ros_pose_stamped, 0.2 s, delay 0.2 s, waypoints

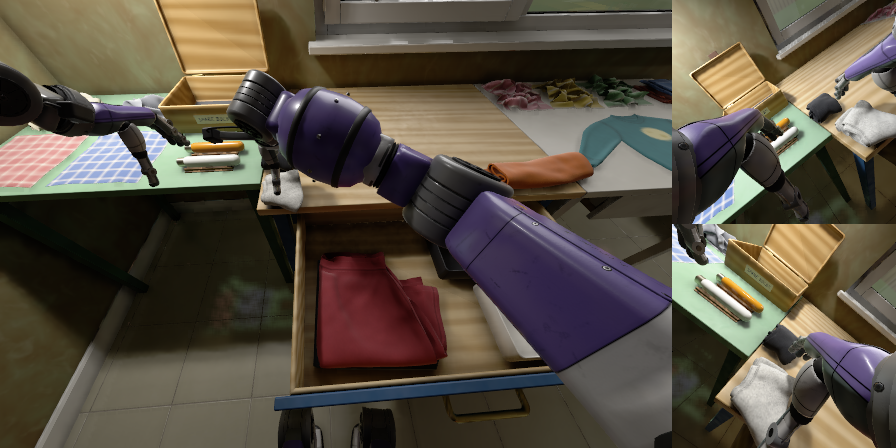R 607 138 868, 0 0 -100, 99 15 -1, 96, tips 15 -29 113, 21 120 115, 4 121 116, -12 121 113. L 567 342 932, 7 -10 -99, -99 11 -8, 96, tips 15 13 123, 21 -105 124, 4 -106 125, -12 -106 122. Base. Head 0 53. Camera 184 0 1216, 61 0 -79, 0 -100 0
right_pose: {position: {x: 0.6073, y: 0.1381, z: 0.8683}, orientation: {x: -0.651, y: -0.759, z: 0.003, w: 0.001}}
right_gripper: {position: 0.0960}
right_thumb: {thumb_x: 0.0152, thumb_y: -0.0288, thumb_z: 0.1135}
right_index: {index_x: 0.0208, index_y: 0.1200, index_z: 0.1152}
right_middle: {middle_x: 0.0036, middle_y: 0.1212, middle_z: 0.1161}
right_ring: {ring_x: -0.0120, ring_y: 0.1215, ring_z: 0.1127}
left_pose: {position: {x: 0.5669, y: 0.3419, z: 0.9323}, orientation: {x: 0.663, y: -0.746, z: 0.062, w: 0.007}}
left_gripper: {position: 0.0960}
left_thumb: {thumb_x: 0.0150, thumb_y: 0.0126, thumb_z: 0.1228}
left_index: {index_x: 0.0210, index_y: -0.1055, index_z: 0.1243}
left_middle: {middle_x: 0.0040, middle_y: -0.1060, middle_z: 0.1253}
left_ring: {ring_x: -0.0124, ring_y: -0.1064, ring_z: 0.1220}
base: {forward: 0.0000, left: 0.0000, turn_left: 0.000}
head: {pan: 0.000, tilt: 0.919}

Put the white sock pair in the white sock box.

right_pose: {position: {x: 0.6132, y: 0.1461, z: 0.8483}, orientation: {x: -0.664, y: -0.747, z: 0.000, w: -0.003}}
right_thumb: {thumb_x: 0.0153, thumb_y: -0.0267, thumb_z: 0.1147}
right_index: {index_x: 0.0209, index_y: 0.1196, index_z: 0.1150}
right_middle: {middle_x: 0.0046, middle_y: 0.1208, middle_z: 0.1163}
right_ring: {ring_x: -0.0121, ring_y: 0.1213, ring_z: 0.1129}
left_pose: {position: {x: 0.5678, y: 0.3420, z: 0.9316}, orientation: {x: 0.663, y: -0.746, z: 0.062, w: 0.007}}
left_thumb: {thumb_x: 0.0149, thumb_y: 0.0117, thumb_z: 0.1234}
left_index: {index_x: 0.0209, index_y: -0.1048, index_z: 0.1246}
left_middle: {middle_x: 0.0041, middle_y: -0.1062, middle_z: 0.1253}
left_ring: {ring_x: -0.0124, ring_y: -0.1066, ring_z: 0.1220}
base: {forward: -0.0002, left: -0.0004, turn_left: 0.000}
head: {pan: 0.000, tilt: 0.909}
